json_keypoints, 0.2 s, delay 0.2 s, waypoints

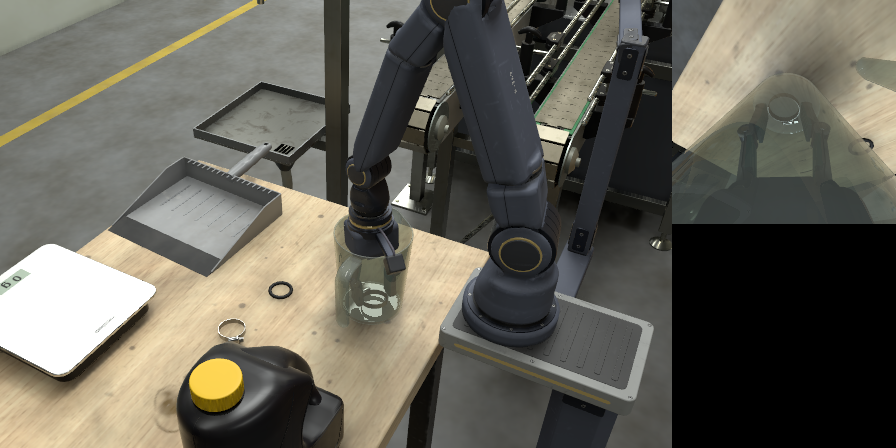R 325 -9 32, -7 0 -100, 64 76 -4, 43. Camera -18 732 782, 39 -70 -60, -88 -48 0
{"arm": {"points": [333.4, -9.2, 151.6, 304.5, -33.1, 33.4, 345.1, 15.1, 30.5]}}

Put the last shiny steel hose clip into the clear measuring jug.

{"arm": {"points": [333.3, -9.1, 158.1, 302.9, -34.8, 39.8, 346.8, 17.3, 36.9]}}
